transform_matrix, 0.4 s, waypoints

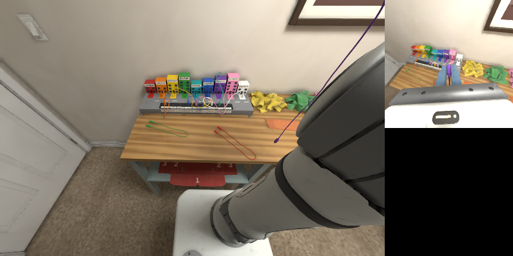R 393 -210 567, 79 28 -55, 34 -94 1, 10. Base. Camera 1 151 578, 65 1 -76, 2 -100 0
matrix: 0.516 0.336 0.788 0.393 0.191 -0.942 0.277 -0.210 0.835 0.008 -0.551 0.567; gripper: 0.010
base: 0.000 0.000 0.000

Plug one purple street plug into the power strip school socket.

gripper: 0.000
base: 0.000 0.000 0.001
